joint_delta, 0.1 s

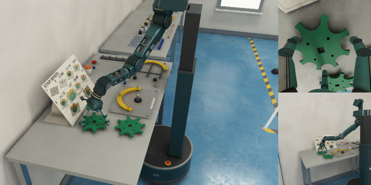R joints -65 47 47 -16 -57 -156, 354 536 36, 0 -1 -100, -71 -71 1, 148, tips 0 -84 153, 72 42 152, -72 42 153. Torso joints 711. Base. Camera -169 1663 1053, 19 -81 -56, -97 -24 2

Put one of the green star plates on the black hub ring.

R500504463493533512500t500500500i500500500m500501500 B500500500
